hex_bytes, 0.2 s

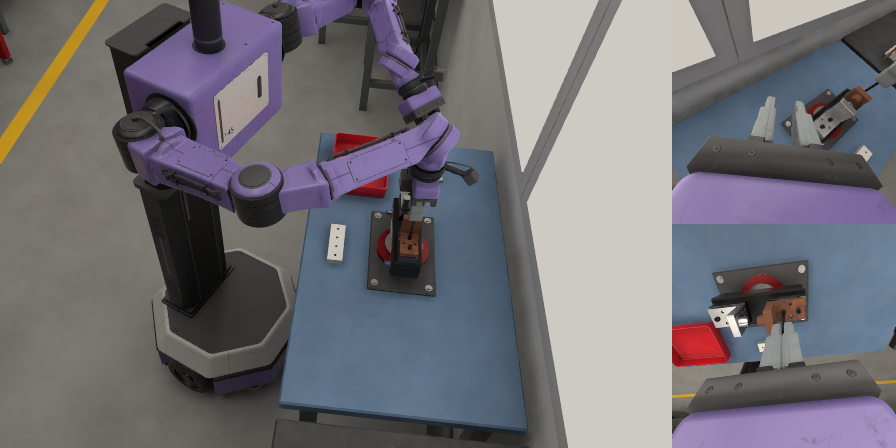R 230 914 811, 0 100 0, -1 0 -100, 4. L 307 900 1025, 53 58 -62, -76 0 -65, 26. Base. Camera 1980, 5 76 64, 100 -7 0

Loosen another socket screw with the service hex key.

8097F77CD7FB7FFB12FEC800800800800800800BA2800800800
